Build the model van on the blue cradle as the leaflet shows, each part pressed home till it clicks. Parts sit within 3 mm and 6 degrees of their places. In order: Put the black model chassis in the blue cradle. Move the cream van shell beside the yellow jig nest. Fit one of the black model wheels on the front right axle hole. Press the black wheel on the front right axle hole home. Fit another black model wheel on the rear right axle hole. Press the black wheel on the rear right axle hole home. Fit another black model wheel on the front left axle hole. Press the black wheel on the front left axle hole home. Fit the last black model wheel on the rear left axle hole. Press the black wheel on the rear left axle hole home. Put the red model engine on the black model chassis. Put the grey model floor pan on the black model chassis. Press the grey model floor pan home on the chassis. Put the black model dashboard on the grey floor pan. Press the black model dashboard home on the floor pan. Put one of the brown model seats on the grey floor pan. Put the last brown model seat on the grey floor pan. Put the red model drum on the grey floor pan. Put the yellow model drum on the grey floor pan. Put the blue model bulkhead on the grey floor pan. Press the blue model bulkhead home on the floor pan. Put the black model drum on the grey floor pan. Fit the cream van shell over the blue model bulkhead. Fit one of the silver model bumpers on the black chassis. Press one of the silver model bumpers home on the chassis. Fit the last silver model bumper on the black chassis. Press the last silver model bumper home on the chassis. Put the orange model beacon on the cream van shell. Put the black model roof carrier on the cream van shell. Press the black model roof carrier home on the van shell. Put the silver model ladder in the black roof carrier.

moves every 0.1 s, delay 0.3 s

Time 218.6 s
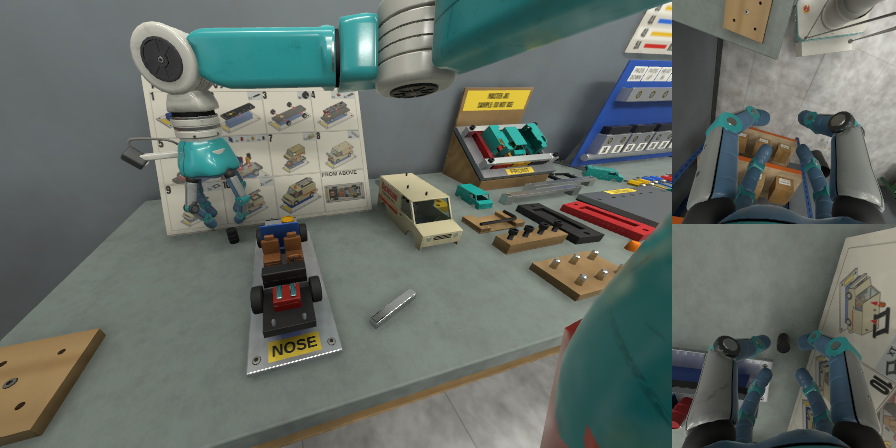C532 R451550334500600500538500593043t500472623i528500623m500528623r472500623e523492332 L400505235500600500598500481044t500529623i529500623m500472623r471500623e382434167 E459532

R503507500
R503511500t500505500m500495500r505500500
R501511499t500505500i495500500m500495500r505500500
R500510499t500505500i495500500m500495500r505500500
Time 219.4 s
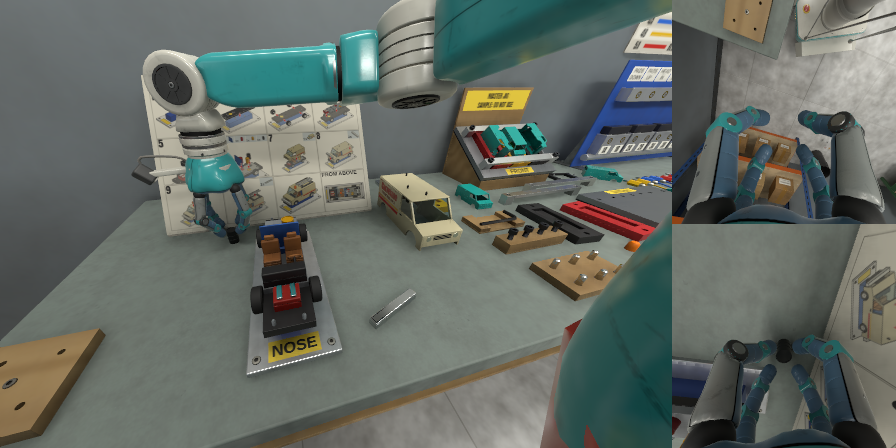C532 R452557334500600500538500593025t500482623i520500623m500520623r481500623e524495331 L400505235500600500598500481044t500529623i529500623m500472623r471500623e382434167 E459532

Rt500505500i495500500m500495500r506500500
Rt500501500i495500500m500499500r506500500
R500499499t500506497i490500496m500490495r511500495 L501499499
R500499499t500519488i473500482m500472481r528500480
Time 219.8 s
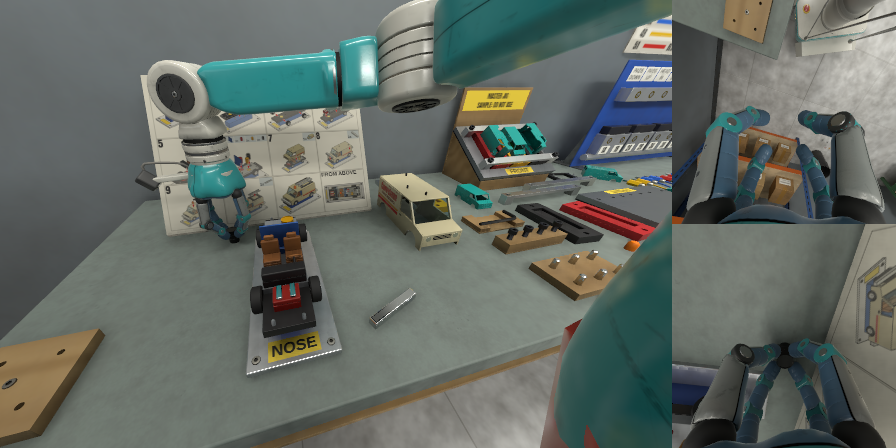C532 R452558334500600500538500593016t500487624i515500624m500515624r486500624e524496331 L400505235500600500598500481044t500529623i529500623m500472623r471500623e382434167 E459532

Rt500529477i462500464m500461464r539500461
R501496499t500530474i459500458m500459459r540500456
R503485498500498500500t500529475i460500459m500459460r539500458e503490505
R506473497500495500500t500528476r539500460
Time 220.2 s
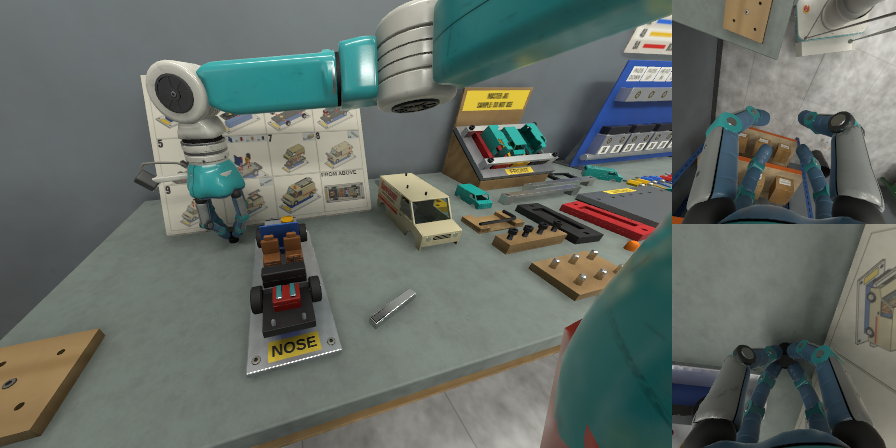C532 R452558334500600500538500593011t500489622i514500623m500514623r489500623e523496331 L400505235500600500598500481044t500529623i529500623m500472623r471500623e382434167 E459532

R515465493500488501500t500528477
R523462489500480501500
R530462486500474500500 L501498499
R533463484499471500500
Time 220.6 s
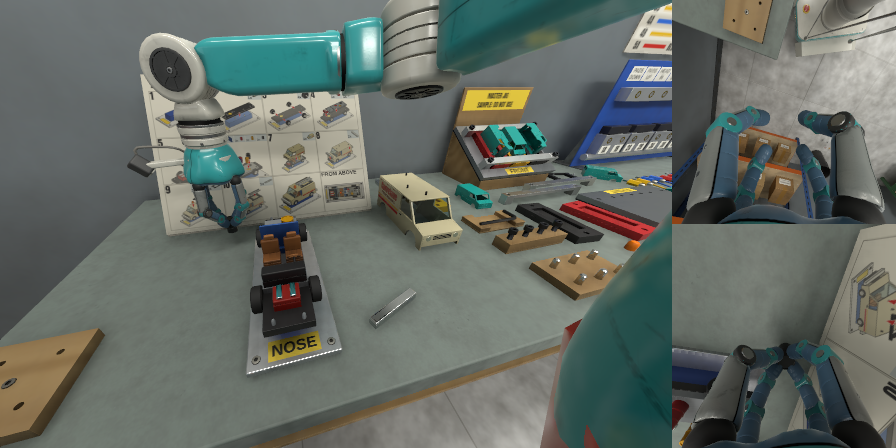C532 R455549332500600500529500596011t500490621i513500623m500514622r490500622e527491335 L400505235500600500598500481044t500529623i529500623m500472623r471500623e382434167 E459532

R534467484499473500500
R533475485500478500500
R523495490500486499500
R513516494499494499500
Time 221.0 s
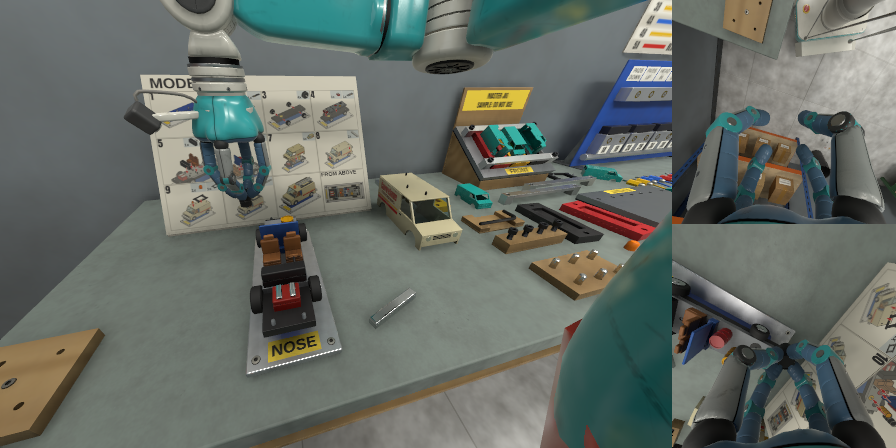C532 R468533326499600500489500599011t500490621i513500623m500514622r490500622e540484340 L400504235500600500598500481044t500529623i529500623m500472623r471500623e382434167 E459532

R505524498
R501520500
R500511499
hold
